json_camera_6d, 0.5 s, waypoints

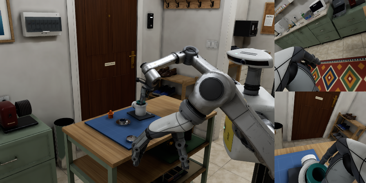R 24 63 1567, -30 90 32, 5 -32 95, 33, tips 13 17 134, 16 84 136, 7 48 68, -11 47 60. L 63 177 616, -2 95 30, 98 8 -19, 104, tips 9 10 133, 25 -112 135, 7 -113 135, -11 -113 131. Camera 1511, 2 -95 -30
{"right": {"position": [0.024, 0.063, 1.567], "rotation": [-0.954, -0.295, -0.052, 0.046, -0.318, 0.947], "gripper": 0.033, "thumb": [0.013, 0.017, 0.134], "index": [0.016, 0.084, 0.136], "middle": [0.007, 0.048, 0.068], "ring": [-0.011, 0.047, 0.060]}, "left": {"position": [0.063, 0.177, 0.616], "rotation": [0.203, -0.295, 0.934, 0.979, 0.078, -0.189], "gripper": 0.104, "thumb": [0.009, 0.010, 0.133], "index": [0.025, -0.112, 0.135], "middle": [0.007, -0.113, 0.135], "ring": [-0.011, -0.113, 0.131]}}

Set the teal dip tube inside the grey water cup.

{"right": {"position": [0.011, 0.044, 1.547], "rotation": [-0.960, -0.230, -0.158, -0.074, -0.334, 0.940], "gripper": 0.042, "thumb": [0.012, 0.009, 0.134], "index": [0.016, 0.092, 0.136], "middle": [0.007, 0.047, 0.072], "ring": [-0.011, 0.046, 0.063]}, "left": {"position": [0.064, 0.176, 0.616], "rotation": [0.204, -0.295, 0.934, 0.979, 0.078, -0.189], "gripper": 0.104, "thumb": [0.009, 0.010, 0.133], "index": [0.025, -0.112, 0.135], "middle": [0.007, -0.113, 0.135], "ring": [-0.011, -0.113, 0.131]}}
